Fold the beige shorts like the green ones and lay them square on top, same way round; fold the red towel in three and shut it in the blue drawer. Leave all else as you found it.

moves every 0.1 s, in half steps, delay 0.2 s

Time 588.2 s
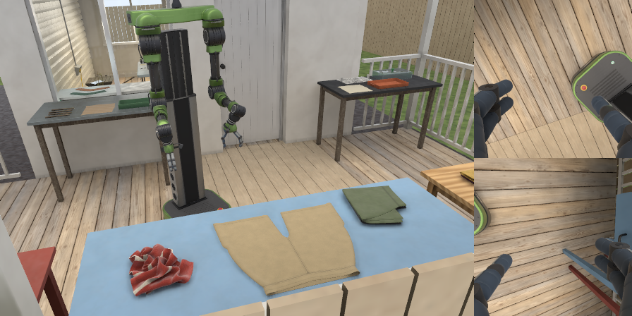C527 R398737699516592465518462409101t500441646i512558647m488558647e369665784 L487733763510598484404513525097t500557646i512443647m488443647e459665843

R558484533509522491500i500495500m500495500 L570486532503456505500i500504500m500504500
R558484535513522492500t500504500i500495500m500495500 L568486532505456507500t500495500i500504500m500504500
R555484538515522492500t500504500i500496500m500496500 L566486534505456507500t500498500
R555484540516522490500i500495500m500495500 L566486536505456509500t500495500i500504500m500504500
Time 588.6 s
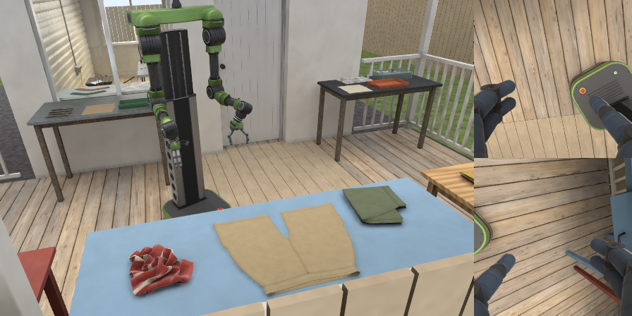C527 R407734704517591463504462408091t500444646i512552647m488552647e366664787 L498731768511598486401511503089t500553646i512447647m488447647e458665844

R552484544516522490500t500504500 L565486538505456507500t500486499i500511500m500511500
R552484546515522492500t500504500i500495500m500495500 L563484537505456509500t500496500i500505500m500505500
R550482546517522492500t500504500 L561486539505456507500t500499500
R550482546517522492500t500504500i500496500m500496500 L559486539505456509500t500501500i500501500m500501500
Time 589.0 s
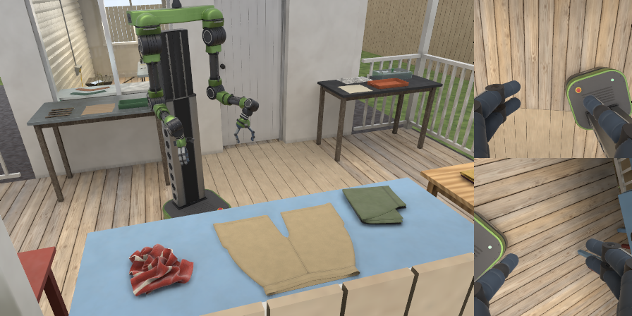C527 R416732710517593468492469405081t500449646i512547647m488547647e365664787 L508729773509599491402507480072t500543645i512455647m488455647e458665842

R548482547515520492500t500504500i500497500m500497500 L559486539505458509500i500502500m500502500
R547482549515520492500t500504500i500496500m500496500 L559484541505458509500t500497500i500504500m500504500
R545482553515522492500t500504500 L557484541505456507500t500496500i500502500m500502500
R543482553516522490500t500504500i500496500m500496500 L553484542505456507500t500490499i500507499m500507499
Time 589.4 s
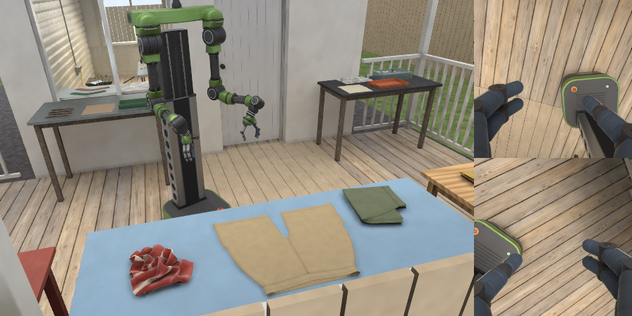C527 R423730716517595474480478405072t500454646i512543647m488543647e364664786 L517727779506600495409503458071t500544645i512456647m488456647e460665840

R539484550515520492500t500504500 L547484537505460507500t500498500i500502500m500502500
R534486545513518492500t500505499i500495500m500495500 L542486534505466507500t500493499i500507499m500507499
R525488536511514494500t500512498i500490499m500490499 L532488527503472505500t500502500i500501500m500501500
R518490529509510495500t500503500i500498500m500498500 L523492522503478505500
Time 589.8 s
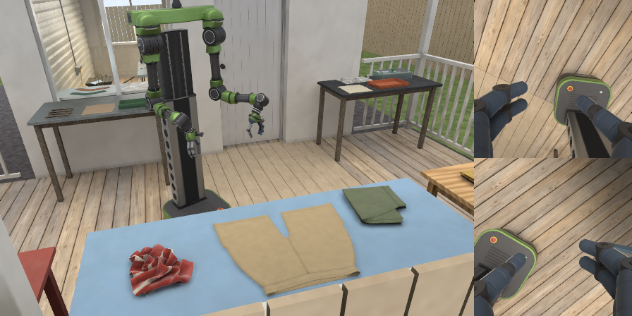C527 R430727724518596480468486406064t500458646i512539647m488539647e362664787 L525725785502600498421501439060t500538645i512461646m488461646e462665838

R512494518t500498500i500502500m500502500 L514494514502486502500
R505496511502504498500
R501498504
hold
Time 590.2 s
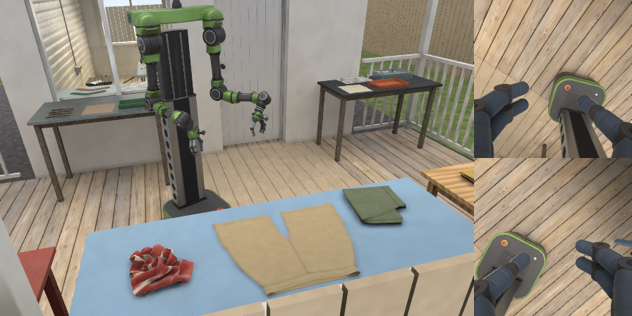C527 R433726728519597483463491408056t500462645i512536646m488536646e361664788 L529724788500600500428500431059t500539645i512463646m488463646e464665837

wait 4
L498498502
hold
hold
E508502
E532507
E565514
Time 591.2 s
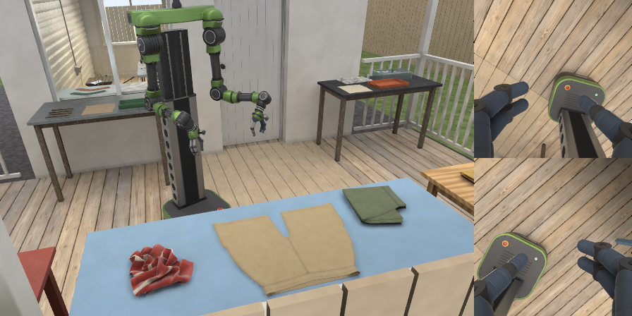C527 R434726729519597483462491408059t500461645i512537646m488537646e361664788 L529723788500600500428500430060t500539645i512463646m488463646e464665837

E598521
E619525
E622526
E605522
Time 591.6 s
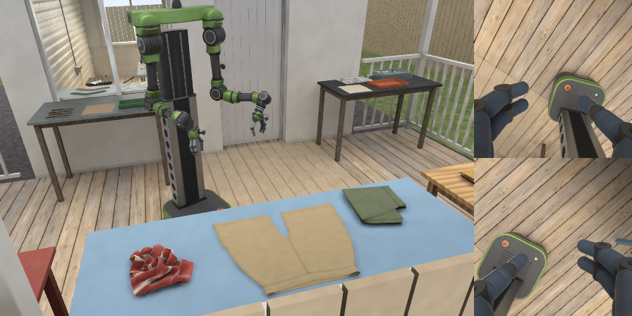C527 R434726729519597483462491408059t500461645i512537646m488537646e361664788 L529723788500600500428500430060t500539645i512463646m488463646e464665837

E572515
hold
hold
hold
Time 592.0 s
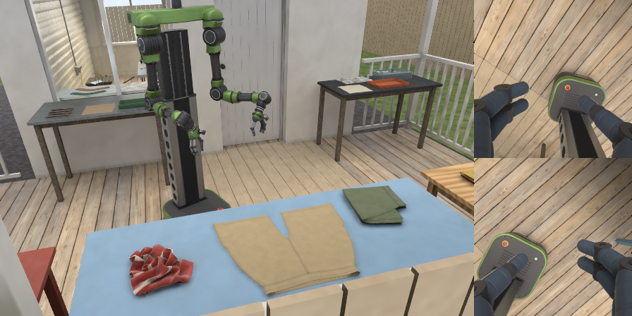C527 R434726729519597483462491408059t500461645i512537646m488537646e361664788 L529723788500600500428500430060t500539645i512463646m488463646e464665837

hold
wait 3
B502501500
B505502500
B511503500
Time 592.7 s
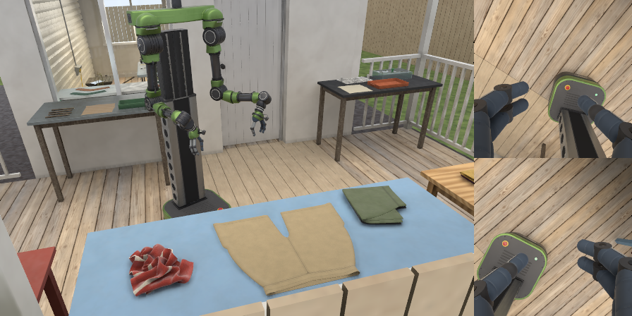C527 R434726729519597483462491408059t500461645i512537646m488537646e361664788 L529723788500600500428500430060t500539645i512463646m488463646e464665837

B516505500
B522507500
B527509499
B532511499
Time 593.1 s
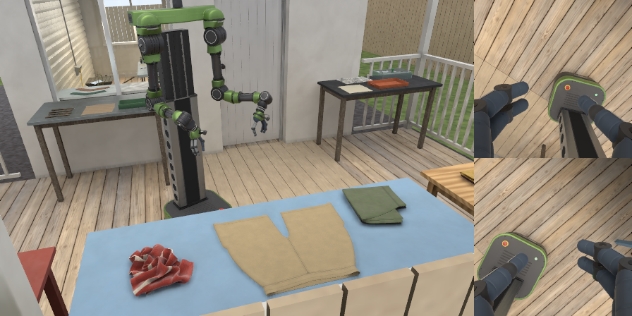C527 R436726727519597483462491408059t500461645i512537646m488537646e364664785 L532723786500600500428500430060t500539645i512463646m488463646e467665835

B537513499
B541514500
B545515500
B549516499
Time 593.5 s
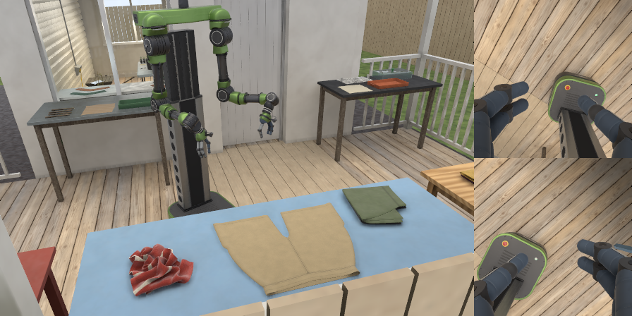C527 R447726718519597483462491408059t500461645i512537646m488537646e375664777 L543723777500600500428500430060t500539645i512463646m488463646e478665826

B553517499
B556518499
B559519499
B561520499
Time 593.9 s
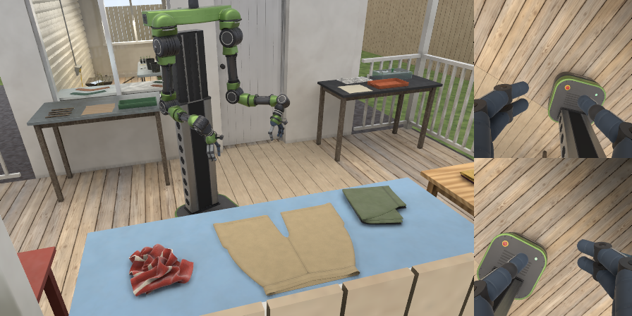C527 R463726705519597483462491408059t500461645i512537646m488537646e391664764 L559723764500600500428500430060t500539645i512463646m488463646e494665813

B563521499
B565522499
B567522499
B568523499
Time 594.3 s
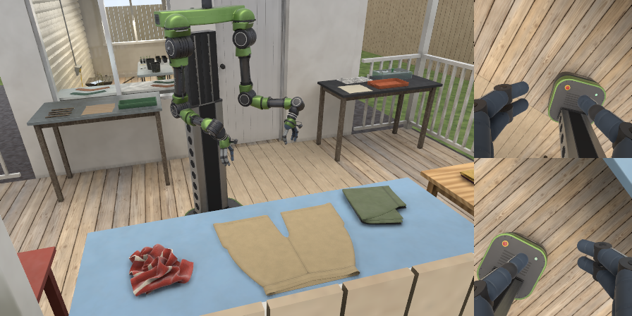C527 R481726691519597483462491408059t500461645i512537646m488537646e412664748 L578723750500600500428500431060t500539645i512463646m488463646e515665797

B568523499
B568523499
B568522499
B567522499
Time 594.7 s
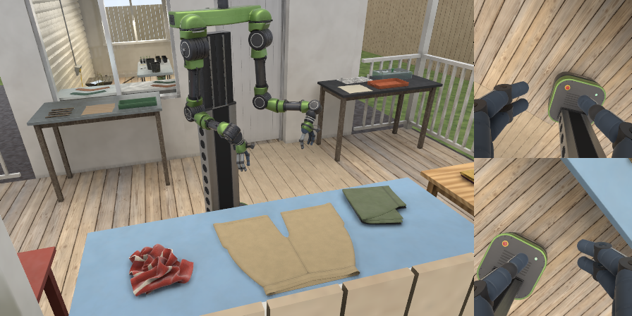C527 R507726671519597483461491408059t500461645i512537646m488537646e435664731 L604723729500600500428500431060t500539645i512463646m488463646e539665779

B565522499
B564521499
B562520499
B560519499
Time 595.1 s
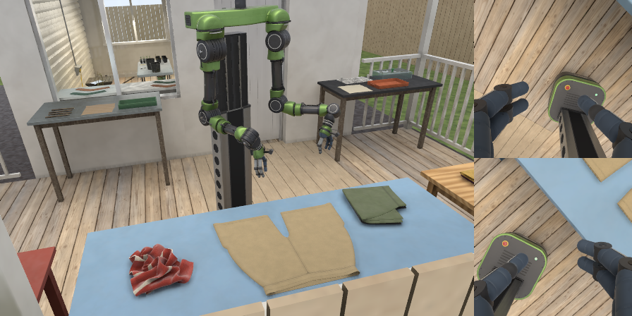C527 R530726653519597483461491408059t500461645i512537646m488537646e458664713 L627724711500600500428500431060t500539645i512463646m488463646e562665761

B556519499
B553518500
B550517500
B546515499
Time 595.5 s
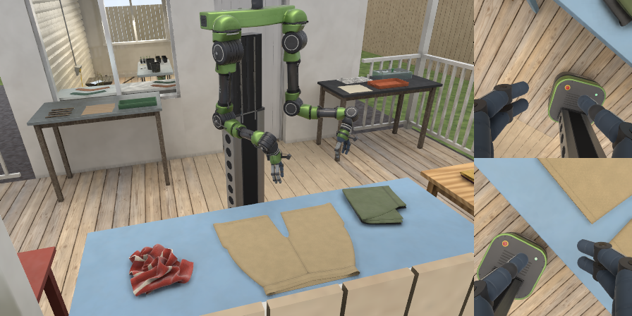C527 R551726636519597483461491408059t500461645i512537646m488537646e478664697 L647724694500600500427500431060t500539645i512463646m488463646e582665744

B542514499
B537512499
B533511500
B528509500
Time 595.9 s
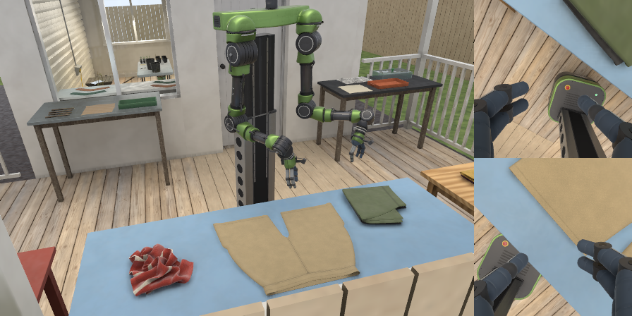C527 R567726624519597483461491409059t500461645i512537646m488537646e494664684 L663724681500600500427500431060t500539645i512463646m488463646e598665732

B523508500
B517506499
B512504500
B507502500
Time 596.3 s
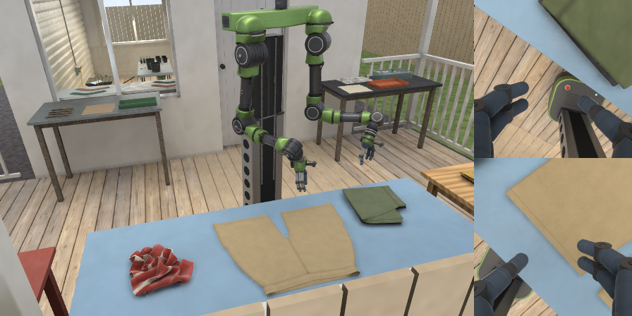C527 R576726616519597483461491409059t500461645i512537646m488537646e504664676 L672724674500600500427500431060t500539645i512463646m488463646e608665724

hold
hold
hold
hold
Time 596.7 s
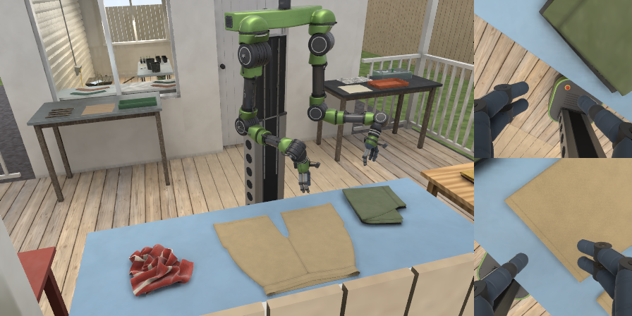C527 R579726613519597483460491409059t500461645i512537646m488537646e507664674 L676724671500600500427500431060t500539645i512463646m488463646e611665722

hold
hold
B501500496
B503499488
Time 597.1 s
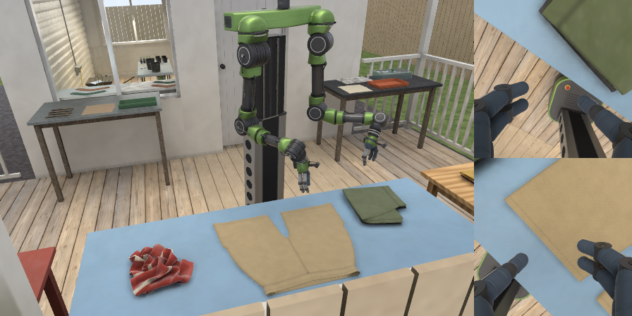C527 R579726614519597483460491409059t500461645i512537646m488537646e507664674 L676723671500600500427500431060t500539645i512463646m488463646e611665722

B505497478
B507496468
B509495459
B511494450
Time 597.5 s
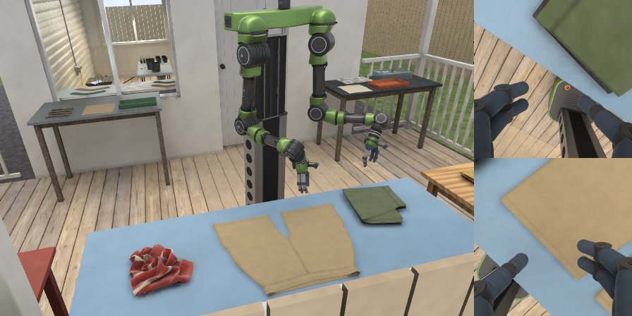C527 R576726612518597482458491410059t500461645i512537646m488537646e506664674 L675723667500600500425500434060t500539645i512463646m488463646e612665718

B513493442
B514493435
B515492429
B516491424
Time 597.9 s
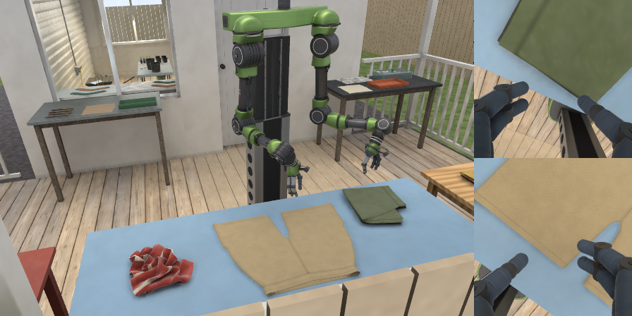C527 R563726604515597480446491417059t500461645i512537646m488537646e502664676 L668723645500600500417500445060t500539645i512463646m488463646e613665705

B518490420
B518490417
B519489415
B518489414
